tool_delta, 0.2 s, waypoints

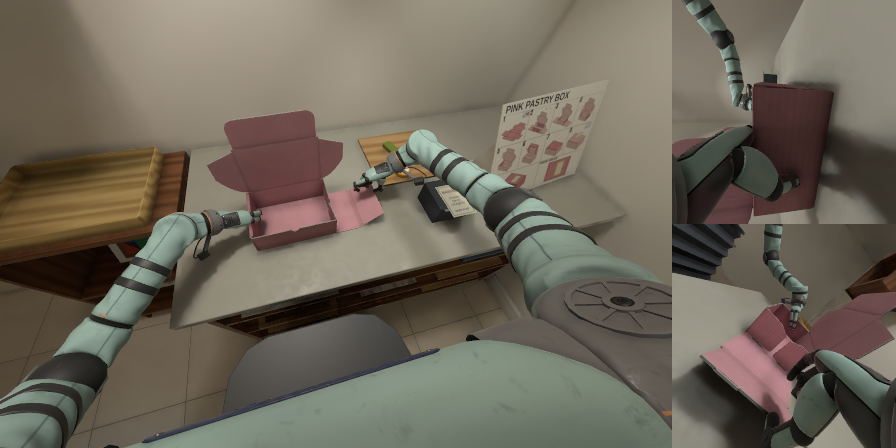R 106 553 467, -24 97 -4, -96 -24 -17, 30, tips 13 10 91, 13 69 91, 5 37 63. L -236 558 372, 6 75 66, -97 20 -13, 4, tips 13 -30 104, 17 -47 103, 5 -47 105. Base. Head -14 53. Camera 1397, 2 85 53, 100 -2 0

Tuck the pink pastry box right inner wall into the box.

R501517492499500500495t500504499i500500500m500500499 L502498502500500500496t503472486i500507497m499516489 B500500500
